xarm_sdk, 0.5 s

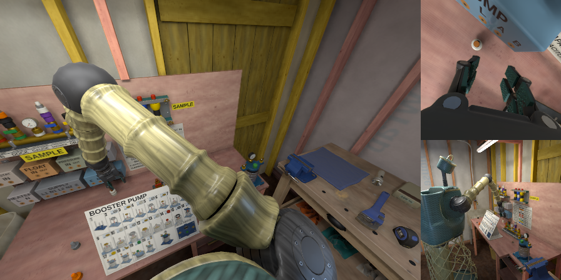R 880 -108 132, 19 -10 -98, -9 -99 9, 56. Base. Head -49 35. Camera 108 -67 822, 53 -62 -58, -76 -65 0
arm.set_servo_cartesian([880.5, -108.0, 131.6, 175.0, -11.6, -4.3])
arm.set_gripper_position(423)
base.move(0.0, 0.0, 0.0)
head.move(-49.2, 35.4)

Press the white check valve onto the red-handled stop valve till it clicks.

arm.set_servo_cartesian([922.4, -53.5, 88.5, 179.5, -17.0, -25.2])
